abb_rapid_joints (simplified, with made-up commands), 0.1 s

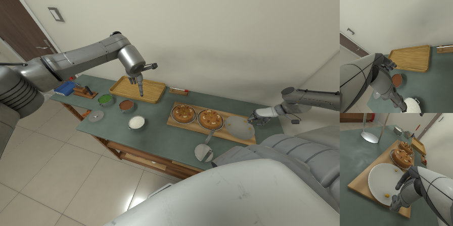R joints -44 87 6 80 142 -51 -96, 235 -726 867, -4 -3 -100, 73 68 -5, 8, tips 17 34 122, 18 68 124, 7 47 80, -11 43 71. L joints 90 20 -71 76 -125 81 -105, 663 -121 1090, 0 0 -100, -100 0 0, 104, tips 9 10 133, 25 -112 135, 7 -113 135, -11 -113 131. Torso joints 809. Base. Camera 122 -39 1502, 56 -28 -78, -46 -89 0
T_ROB_R: MoveAbsJ [-43.7,86.8,5.6,80.1,141.9,-51.4,-96.4], v10, fine, tool0;
T_ROB_R: g_MoveTo 7.5;
T_ROB_R: Set_thumb [16.9,33.6,122.3];
T_ROB_R: Set_index [18.4,67.9,123.6];
T_ROB_R: Set_middle [6.8,46.8,79.8];
T_ROB_R: Set_ring [-10.6,43.4,70.9];
T_ROB_L: MoveAbsJ [89.8,20.2,-71.2,76.0,-125.3,81.3,-104.6], v10, fine, tool0;
T_ROB_L: g_MoveTo 103.7;
T_ROB_L: Set_thumb [8.8,9.9,133.1];
T_ROB_L: Set_index [24.9,-112.5,134.8];
T_ROB_L: Set_middle [6.5,-112.6,135.3];
T_ROB_L: Set_ring [-11.4,-113.2,131.3];
Set_torso [809.4];
Set_base [0.0,0.0,0.0];

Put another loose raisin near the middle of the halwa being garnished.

T_ROB_R: MoveAbsJ [-43.2,86.6,5.1,80.1,141.5,-51.2,-96.4], v20, fine, tool0;
T_ROB_R: g_MoveTo 7.8;
T_ROB_R: Set_thumb [17.2,33.4,122.3];
T_ROB_R: Set_index [18.3,68.2,123.5];
T_ROB_R: Set_middle [6.7,46.8,79.9];
T_ROB_R: Set_ring [-10.6,44.0,70.3];
Set_base [0.0,0.1,0.0];
